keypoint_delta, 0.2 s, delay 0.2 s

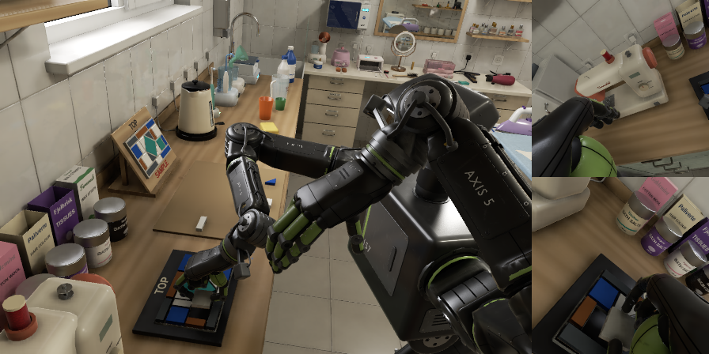R -92 679 655, -3 100 -1, -100 -3 6, 22, tips 17 21 107, 17 71 108, 6 45 63, -11 43 56, -22 42 51. L 93 342 429, 0 100 0, 98 0 20, 96, tips 15 12 123, 21 -106 124, 4 -106 125, -13 -107 122, -28 -104 102. Base. Camera 725, 4 48 87, 100 -7 0

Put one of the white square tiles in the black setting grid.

R496509484486499500517500502t500509497i501491497m500500501r500500500l500500500 L500499501 B500500500
